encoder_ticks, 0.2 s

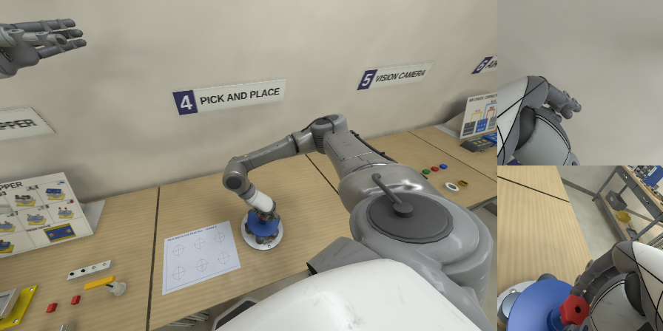R joints 60 53 -86 105 -93 100 27, 391 -259 137, 0 0 -100, -78 -62 0, 32, tips 14 26 134, 26 74 136, 7 74 135, -11 47 60. L joints 58 47 -20 109 76 -37 99, 694 77 713, -6 -99 9, -100 7 1, 104, tips 9 10 133, 25 -112 135, 7 -113 135, -11 -113 131. Torso joints 901. Camera 128 -40 761, 61 -35 -71, -49 -87 0
2734,2655,1068,3238,989,3182,2354,32,14,26,134,26,74,136,7,74,135,-11,47,60,2703,2583,1824,3292,2914,1627,3175,104,9,10,133,25,-112,135,7,-113,135,-11,-113,131,901

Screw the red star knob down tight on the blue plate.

2734,2652,1064,3238,983,3183,2347,17,15,54,126,23,58,131,6,61,130,-11,46,60,2703,2583,1824,3292,2914,1627,3175,104,9,10,133,25,-112,135,7,-113,135,-11,-113,131,901
